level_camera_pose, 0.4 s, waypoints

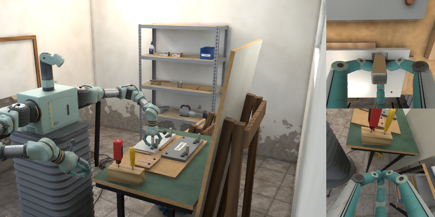R -343 678 1245, 53 67 52, 64 9 -77, 0, tips 0 -5 145, 5 7 148, -8 5 149. L -60 822 1837, 1 100 -1, 7 -1 -100, 28, tips 0 23 129, 20 -12 129, -18 -10 131. Base. Camera 859, 0 29 96, 100 -1 0
R414670561553567552564509423000t500500500i500500500m500500500 L485705709501600499507499400028t500500500i500500500m500500500 B500500500

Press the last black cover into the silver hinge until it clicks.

R414669561i495495497m507498496 L479700709500600500509500400034t500501503i501500503m497499502
